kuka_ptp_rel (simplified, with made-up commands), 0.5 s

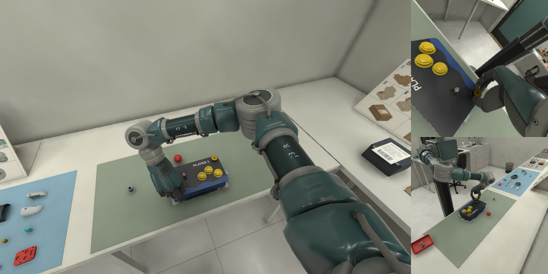R joints 85 19 -106 85 -67 98 46, 432 -31 64, 1 0 -100, -94 -33 -1, 16, tips 14 31 124, 23 62 125, 6 62 125, -10 43 56, -22 42 51. Torso joints 694. Base. Head -20 46. Camera 130 -29 614, 65 -24 -72, -34 -94 0

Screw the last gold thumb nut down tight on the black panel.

PTP_REL {A1 -2.74, A2 17.61, A3 3.51, A4 11.23, A5 4.77, A6 -30.58, A7 46.22}
GRIP(1.4)
